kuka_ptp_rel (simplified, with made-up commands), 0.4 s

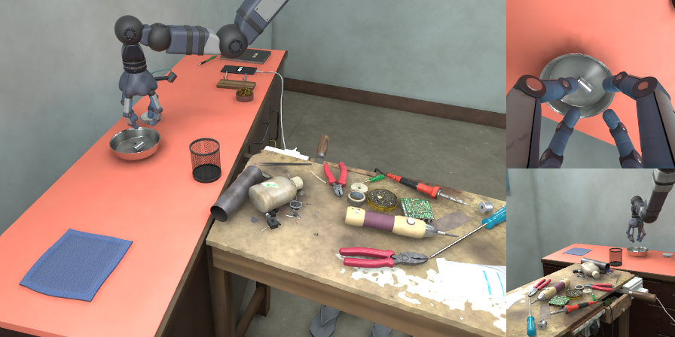R joints 50 36 73 -1 -108 -47, 320 -381 116, 1 -2 -100, 100 -3 1, 49, tips 0 -31 146, 31 0 147, 0 34 147, -31 0 147. Torso joints 397. Base. Camera 1117 301 667, -74 -32 -59, -39 92 0

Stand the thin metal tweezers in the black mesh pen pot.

PTP_REL {A1 -0.31, A2 -0.85, A3 2.82, A4 0.05, A5 -1.99, A6 0.26}
GRIP(46.6)
SET_middle({middle_x 0.0, middle_y -2.6, middle_z -0.1})
